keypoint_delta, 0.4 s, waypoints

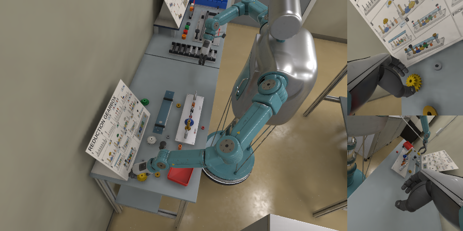R 244 1041 1137, 0 100 0, -40 0 -92, 34, tips 15 22 124, 21 72 126, 4 71 125. L -101 1141 423, 0 100 0, 100 0 9, 43, tips 15 -18 124, 22 -76 125, 4 -76 125. Base. Camera 1180, 4 82 56, 100 -5 0

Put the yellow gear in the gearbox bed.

R500500500t500500500i500500500m500500500 L499513501489501498512501500t500493500i500506500m500507500
